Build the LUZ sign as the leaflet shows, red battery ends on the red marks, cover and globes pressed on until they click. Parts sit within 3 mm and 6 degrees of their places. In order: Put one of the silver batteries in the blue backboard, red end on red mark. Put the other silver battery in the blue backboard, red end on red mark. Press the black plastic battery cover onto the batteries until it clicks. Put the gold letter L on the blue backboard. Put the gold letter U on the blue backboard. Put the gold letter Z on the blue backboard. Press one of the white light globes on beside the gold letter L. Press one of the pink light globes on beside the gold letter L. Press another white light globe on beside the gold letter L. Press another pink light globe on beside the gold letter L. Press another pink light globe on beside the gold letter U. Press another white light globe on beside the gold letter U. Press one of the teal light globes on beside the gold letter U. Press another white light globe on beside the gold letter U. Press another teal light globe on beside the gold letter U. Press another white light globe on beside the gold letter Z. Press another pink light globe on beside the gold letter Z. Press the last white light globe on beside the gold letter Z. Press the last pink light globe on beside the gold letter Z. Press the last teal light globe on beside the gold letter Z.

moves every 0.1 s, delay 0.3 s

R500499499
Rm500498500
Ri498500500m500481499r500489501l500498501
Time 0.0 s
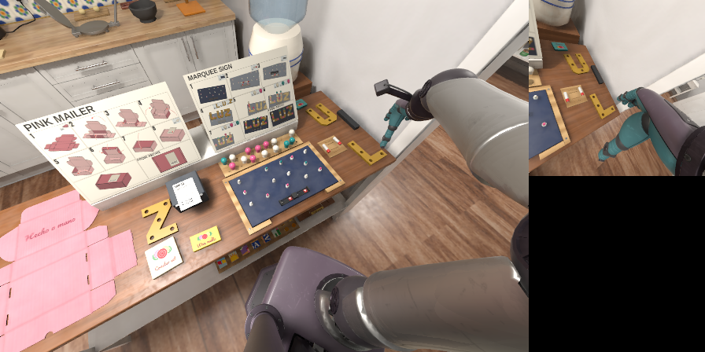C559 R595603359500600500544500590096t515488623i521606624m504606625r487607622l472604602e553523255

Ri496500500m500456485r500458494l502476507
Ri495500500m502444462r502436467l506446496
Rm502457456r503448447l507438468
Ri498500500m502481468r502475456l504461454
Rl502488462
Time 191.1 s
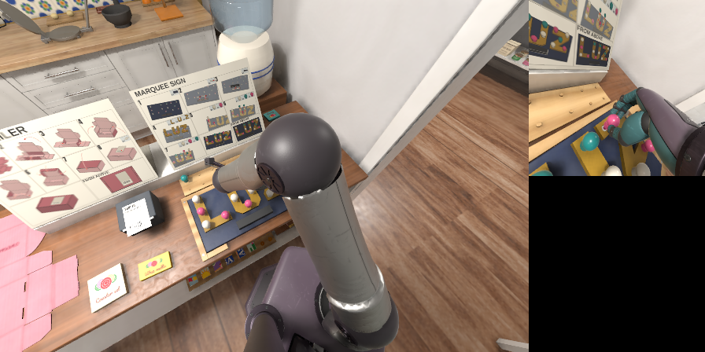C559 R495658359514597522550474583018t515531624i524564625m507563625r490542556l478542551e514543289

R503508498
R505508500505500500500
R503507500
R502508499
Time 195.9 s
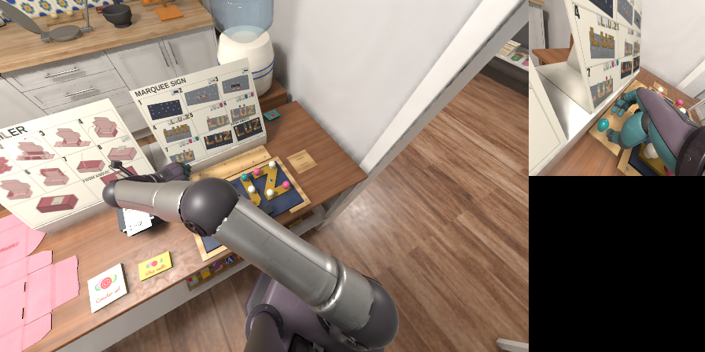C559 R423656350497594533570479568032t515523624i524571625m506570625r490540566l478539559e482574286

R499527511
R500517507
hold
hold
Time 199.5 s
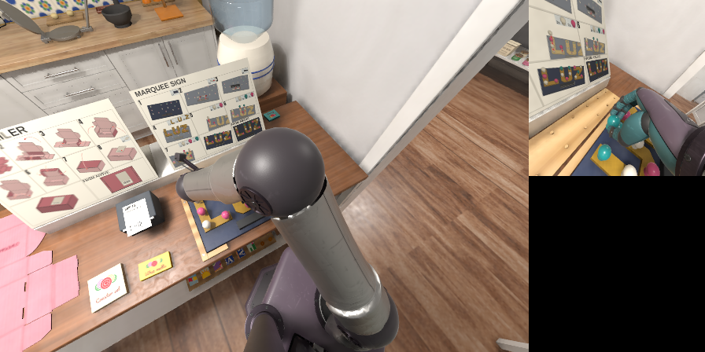C559 R476648352498594535570476568018t515529624i523562626m505563625r490543556l478542551e508543283

R560526497
R537534497
R516529498
Rt501521493i498489496m501489495
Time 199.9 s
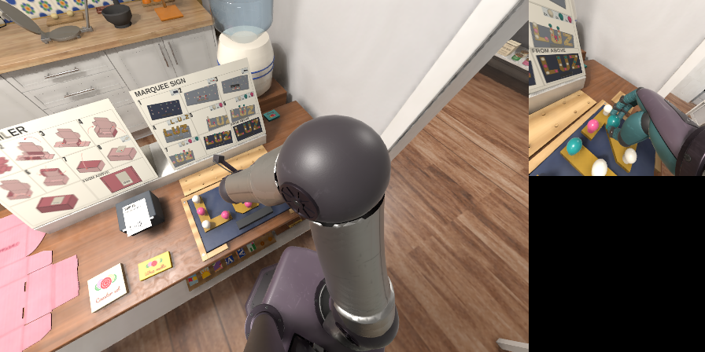C559 R503649352500593536570474567018t515529624i523562625m505563625r490543556l478542551e519535279

Rt501517495i499491497m501491496
hold
hold
hold
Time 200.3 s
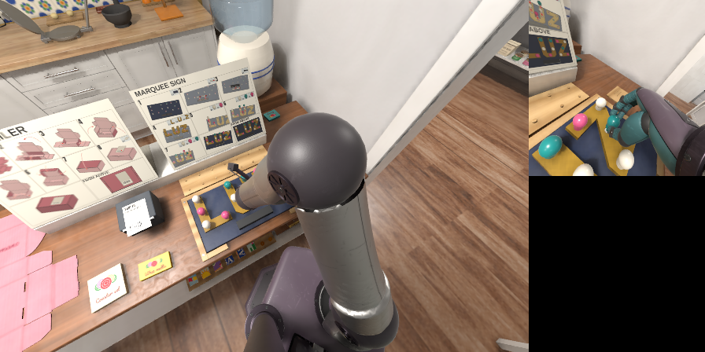C559 R510658351500593537569474567018t515529624i523562625m506563625r490543556l478542551e517538283

R499501499
R499503499
R501505500
R502506501
R502507501
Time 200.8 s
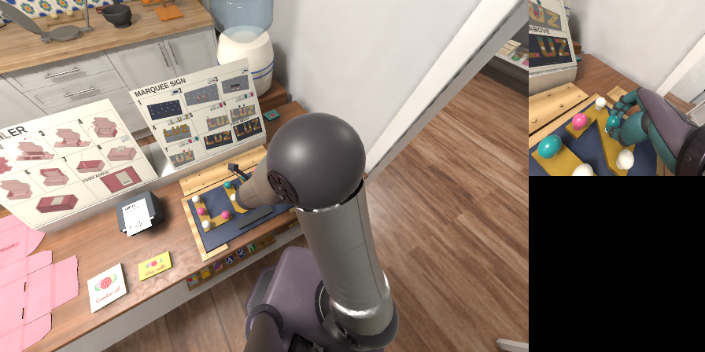C559 R510658351500593537569474567019t515529624i524562625m507563625r490543556l478542551e517538284

R501508500
R500512499
R500515499
R500512499
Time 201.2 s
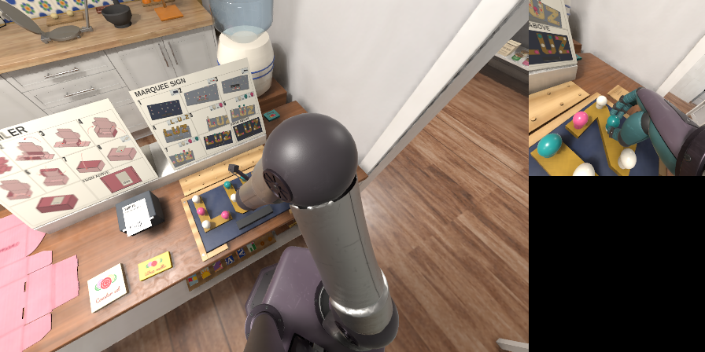C559 R510660352500593537569474567019t515529624i524562625m507563625r490543556l478542551e515539285

Rt501519494i498489497m499489496
R500504499t502522492i498488496m499488495
R500498499t503524491i497487496m499487495
R500495499
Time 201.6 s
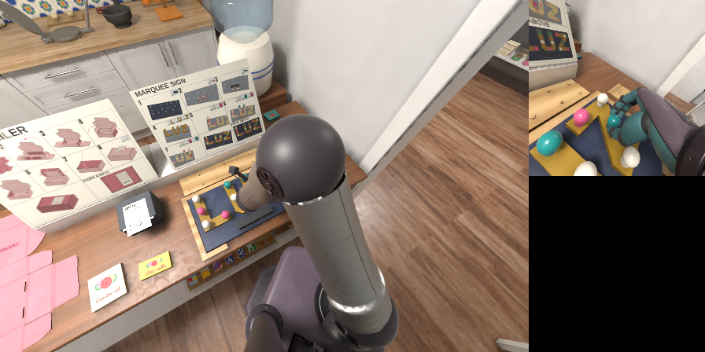C559 R510662352500593537569473567019t515529624i524562625m507564625r490543556l478542551e513541287

R500494499
Rt502521493i498489496m500488495
Rt502518494i499491497m500490496
Rt502521493i498490497m500489496
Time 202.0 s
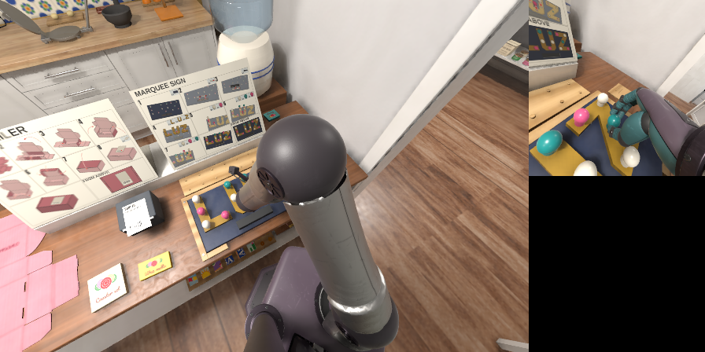C559 R510662352500593537569473567018t515530624i524562625m506564625r490543556l478542551e514541286

Rt503524491i498489496m499488495
Rt503525491i498488496m499487495
hold
Rt502513496i499494498m500494497
R501499498t501500500i499500500m501500500
R501500498t500498500i500503500m501502500
Rt500496500i500505500m500504500
Rt500493500i500510500m500508500r500499502l500499501
Ri500508500m500508500r500497503l500499504
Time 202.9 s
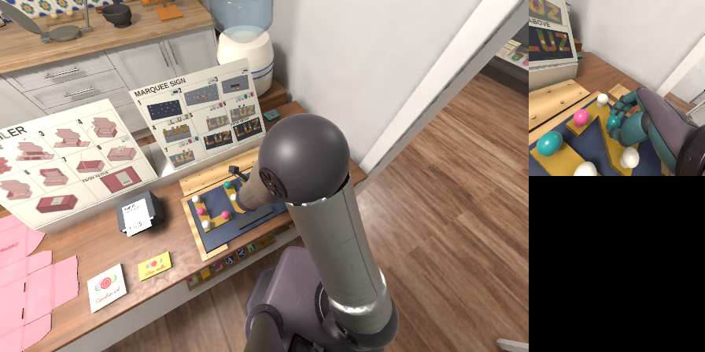C559 R510661352500593537569473567020t514528624i524562625m506564625r490543556l478542551e514541286

R501493498t500497500i500505500m500505500r500498506l500499503
R503480495499500500500i500501500m500501500r500499504l501499505
R507467487496500500500l500500503
R514459476491500500500r500500502l500500503
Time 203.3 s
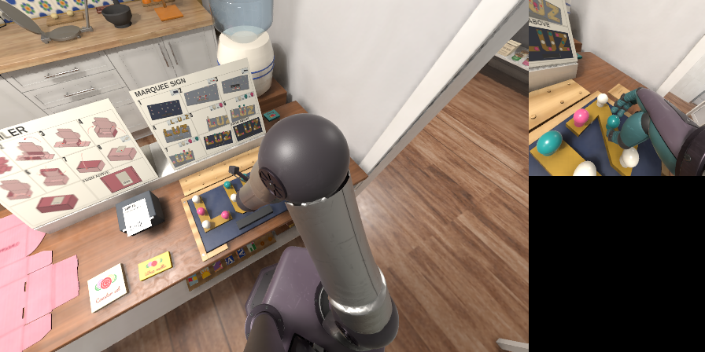C559 R510662352500593537569473567034t515522624i524571625m506571626r490542557l478541552e514541286

R521457466486500500500r500500502l500500502
R525459459483500500500r500500502
R527462455481500500500r500500502
R527465452481500500500r500500502l501500501
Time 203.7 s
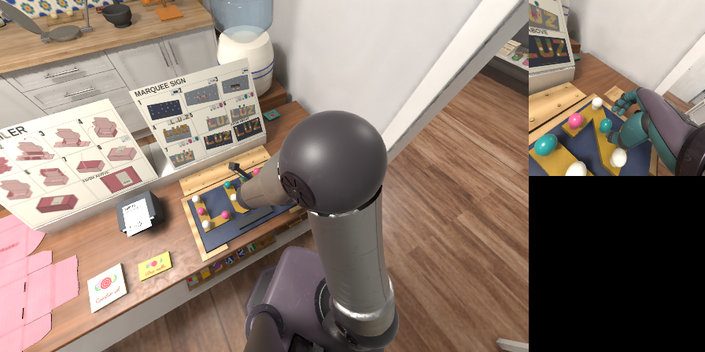C559 R512653348500594533569476568036t515521624i524572625m506572626r490541562l478540557e522534280

R526469455482500500500r500500502
R523473460485500500500
R517480470489500500500l500499501
R510488482
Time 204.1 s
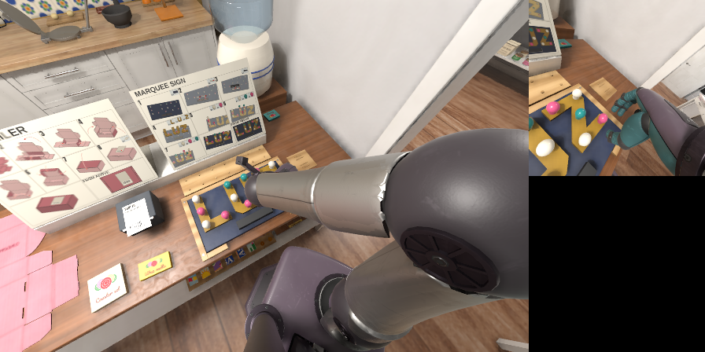C559 R520641334500599515570489571036t515521624i524572625m506572626r490541564l478540558e539524263

hold
hold
hold
hold
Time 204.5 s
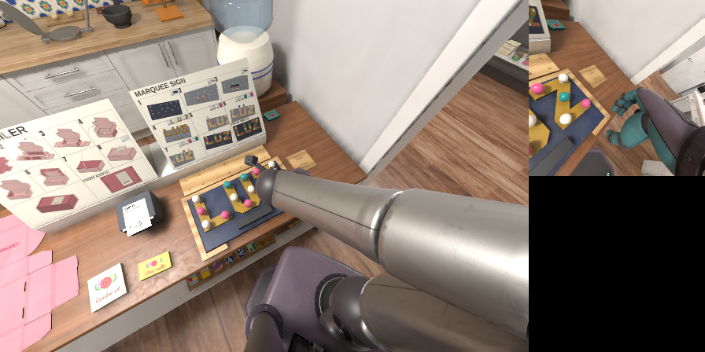C559 R526634323500600501570499572036t515521624i524572625m506572626r490540566l479539560e549522250

hold
hold
hold
hold
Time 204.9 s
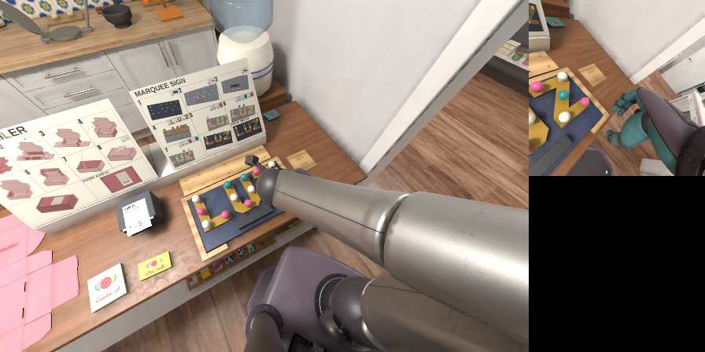C559 R526633323500600500570500572036t515521624i524572625m506572626r490540566l478539560e550522249

hold
hold
hold
hold
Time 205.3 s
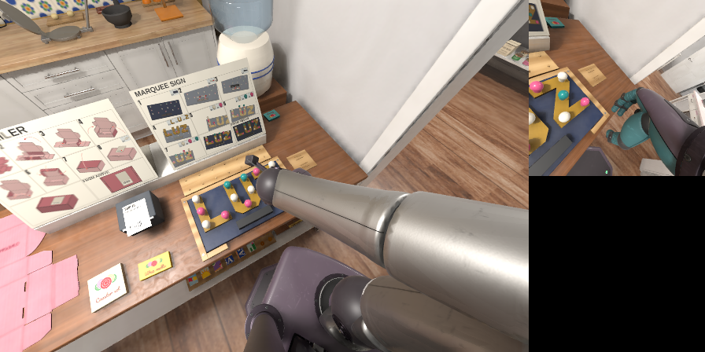C559 R526633323500600500570500572036t515521624i524572625m506572626r490540566l478539560e550522250

hold
hold
hold
hold
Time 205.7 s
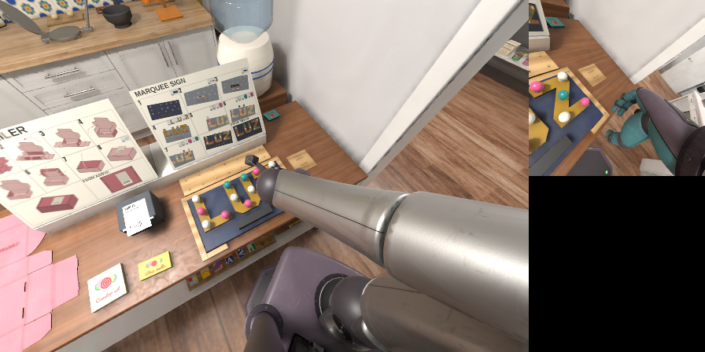C559 R526633323500600500570500572036t515521624i524572625m506572626r490540566l478539560e550522250

done
